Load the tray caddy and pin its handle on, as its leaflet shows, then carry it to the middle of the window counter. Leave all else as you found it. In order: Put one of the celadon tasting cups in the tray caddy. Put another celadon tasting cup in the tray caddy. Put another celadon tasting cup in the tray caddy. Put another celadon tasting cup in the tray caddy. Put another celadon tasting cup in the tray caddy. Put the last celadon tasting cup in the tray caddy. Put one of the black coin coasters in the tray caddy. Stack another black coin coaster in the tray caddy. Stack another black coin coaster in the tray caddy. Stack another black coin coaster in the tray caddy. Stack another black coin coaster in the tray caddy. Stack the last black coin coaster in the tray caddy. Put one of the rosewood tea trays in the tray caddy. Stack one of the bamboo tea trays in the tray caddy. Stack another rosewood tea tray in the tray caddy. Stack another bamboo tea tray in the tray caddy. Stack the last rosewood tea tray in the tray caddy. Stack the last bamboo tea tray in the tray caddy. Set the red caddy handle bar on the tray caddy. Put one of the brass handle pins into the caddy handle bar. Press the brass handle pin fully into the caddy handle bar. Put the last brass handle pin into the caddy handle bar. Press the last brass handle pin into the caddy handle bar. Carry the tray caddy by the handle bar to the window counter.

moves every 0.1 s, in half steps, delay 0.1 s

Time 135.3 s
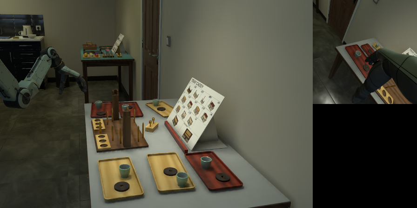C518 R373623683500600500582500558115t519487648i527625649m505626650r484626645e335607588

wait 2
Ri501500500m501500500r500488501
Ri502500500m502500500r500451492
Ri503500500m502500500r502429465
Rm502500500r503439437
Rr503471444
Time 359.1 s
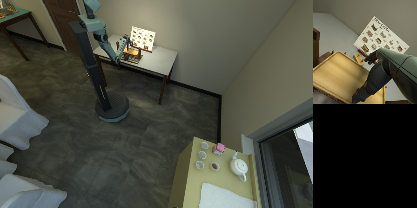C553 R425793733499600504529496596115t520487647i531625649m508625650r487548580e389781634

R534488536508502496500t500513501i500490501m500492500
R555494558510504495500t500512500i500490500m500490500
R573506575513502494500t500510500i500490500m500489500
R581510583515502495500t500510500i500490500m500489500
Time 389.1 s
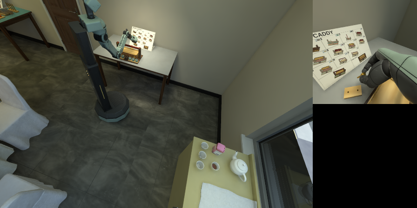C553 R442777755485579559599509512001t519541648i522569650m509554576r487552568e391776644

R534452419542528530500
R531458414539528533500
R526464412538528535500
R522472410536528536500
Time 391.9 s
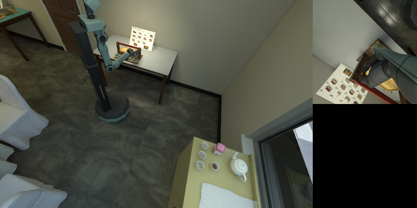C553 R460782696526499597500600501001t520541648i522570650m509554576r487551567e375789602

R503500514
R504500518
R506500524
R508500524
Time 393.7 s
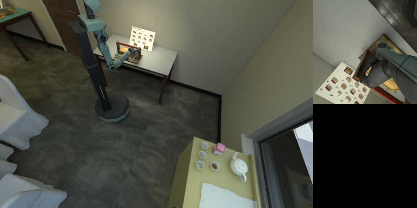C553 R463781703525499597500600501005t520539649i522572650m509554576r487551567e380788605

Ri499504499
Rt501498500i500502500
hold
R498502495t500501500i500501500m500500502r500498504
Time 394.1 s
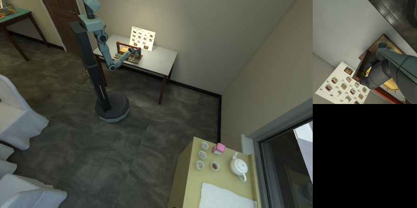C553 R463781703525499597500600501009t521536649i521575650m509554576r487551567e380788605

R494504483t499500500m500498508r500497507
R492508476m500499505r500498509
R493514478m499499508r500499507
R495520485m499501505r500500506
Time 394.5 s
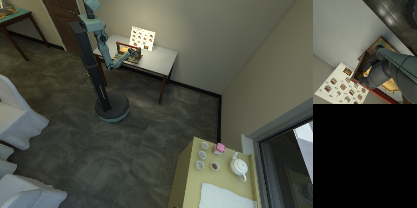C553 R461783699525499597500600501009t520536649i521576650m508553582r487549576e376789603

R498526495
R501520503m500500503
R504508508m500500502
R502502511m500500502
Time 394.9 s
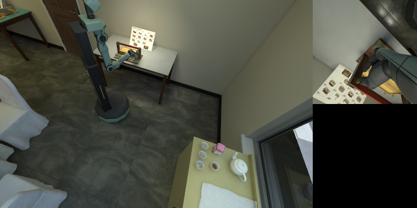C553 R461787699525499597500600501009t520536649i521576650m508553587r487549579e375789602

R502500511m500500502
R503498510
hold
hold
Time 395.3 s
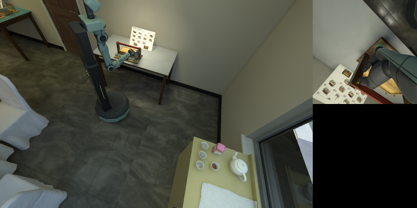C553 R462787701525499597500600501009t520537648i521576650m508553589r487549579e376789602

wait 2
R490498481498498495500
R480496463495492490500
R469492474491480478500
R463488497488470464500
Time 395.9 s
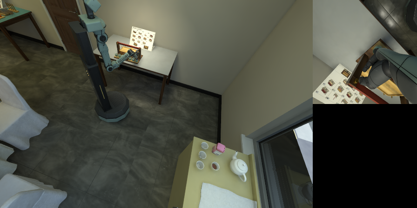C553 R458787696521500598506600498009t520536648i521576650m508553589r487549579e372789600

R462486510484466456500
R462486512482464455500
R462486510482464455500
R465486509484464456500
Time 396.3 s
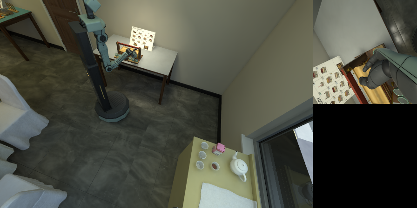C553 R449784698496510599540591492009t520536648i521576650m508553589r487549579e371789599

R468486507484464456500
R469488508484464456500
R471490509484462456500
R471490509484462456500
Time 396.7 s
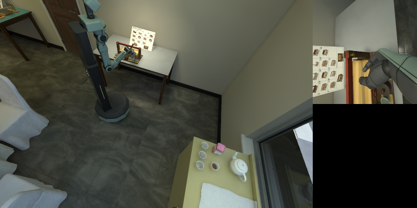C553 R440782699475528593570571498009t520536648i521576650m508553589r487549579e371789599

R475490506482462455500
R476492506482462457500
R481492506483464458500
R483494506484464456500
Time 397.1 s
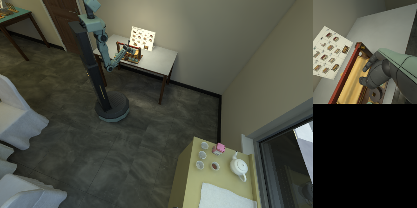C553 R434781700463551578589544513009t520536648i521576650m508553589r487549579e374789601

R485494505484462456500
R485492505483462458500
R490492505482462457500
R492492505482462457500
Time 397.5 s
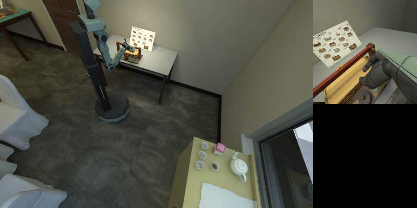C553 R431780700465573559592516536009t520536648i521576650m508553589r487549579e376789604

R495494507482462457500
R497492508482462457500
R500492506481462459500
R504490508481462459500
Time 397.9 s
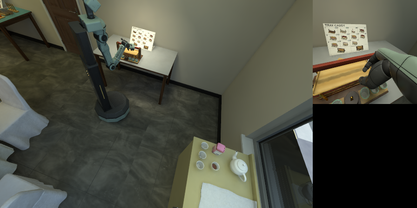C553 R431780701478590537579494561009t520536648i521576650m508553589r487549579e380788609

R507490511481462459500
R507488511479462458500
R509488512479462458500
R510486514478462460500
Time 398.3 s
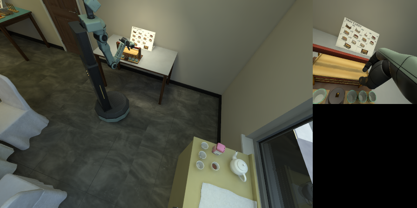C553 R433777702501598519553483583009t520536648i521576650m508553589r487549579e384787616

R512484515478462460500
R513484517478462460500
R515482518476460459500
R516480521476460461500
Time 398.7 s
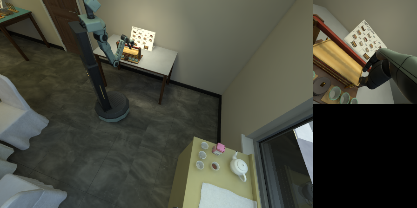C553 R437774705528596506521487597009t520536648i521576650m508553589r487549579e388785624

R515480523475462463500
R516480525475462463500
R516478527475460463500
R512476530473460463500
